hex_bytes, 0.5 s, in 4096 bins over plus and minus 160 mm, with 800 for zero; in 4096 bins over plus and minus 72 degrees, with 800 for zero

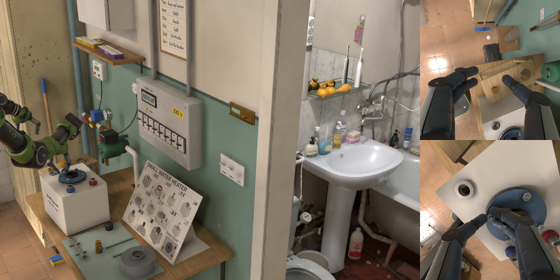R -663 969 1865, 0 100 0, 98 0 19, 5, tips 0 -13 146, 12 8 147, -12 11 147. L -867 886 2090, 11 94 33, 91 -22 35, 42, tips 0 30 146, 12 -28 146, -12 -29 147. Base. Camera 1207, 0 40 92, 100 -1 0

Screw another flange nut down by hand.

81180A7FB7FA806E84FFF8009337718007727A580071D7987FD7FE7FB800800800AAC800800800800800800800800800800800800
